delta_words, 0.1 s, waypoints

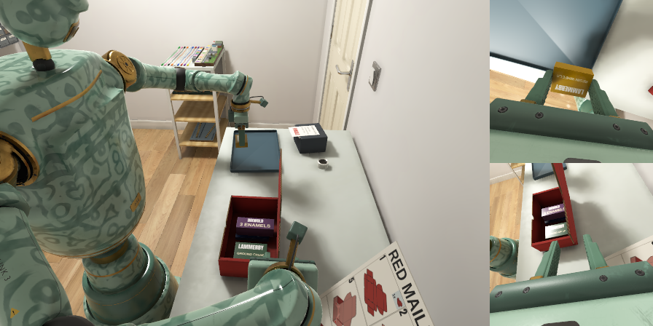R 57 508 356, 7 62 78, 100 0 -9, 39. L -28 587 945, -1 100 1, 4 1 -100, 59. Base. Camera 1552, -2 60 80, 100 3 0

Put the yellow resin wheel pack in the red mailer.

R right 0 L right 3 up 1 near 34 tipaway 0 close 2 B500500500
